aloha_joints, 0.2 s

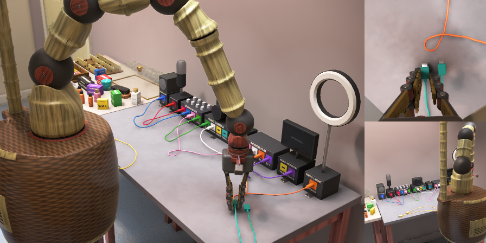R joints 44 31 41 84 0 24 -95, 426 -386 838, 0 0 -100, 77 -64 0, 17. Torso joints 328. Base. Camera -467 -1245 1697, 56 71 -43, 78 -62 0
[0.774, 0.539, 0.722, 1.460, 0.004, 0.415, -1.657, 0.13, 0.328, 0.000, 0.000, 0.000]

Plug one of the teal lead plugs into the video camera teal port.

[0.755, 0.435, 0.717, 1.539, 0.004, 0.448, -1.593, 0.00, 0.328, 0.000, 0.000, 0.000]
